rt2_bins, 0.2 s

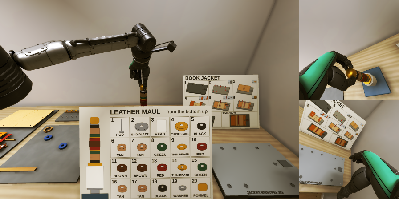R 379 -425 252, 0 0 -100, 97 -26 0, 96, tips 15 -12 123, 21 106 124, 4 106 125, -13 107 122, -28 104 102. L 644 71 260, -1 1 -100, -95 -31 0, 22, tips 16 -28 124, 24 -65 125, 6 -66 125, -10 -40 60, -21 -40 54. Base. Camera 158 7 464, 87 6 -49, 7 -100 -1

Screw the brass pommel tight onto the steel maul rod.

0 128 128 128 128 128 128 0 128 128 128 128 128 128 128 128 128 128 128 128 128 128 128 128 127 127 127 127 52 236 128 126 128 128 129 128 128 129 128 128 128 127 128 128 127 128 128 128
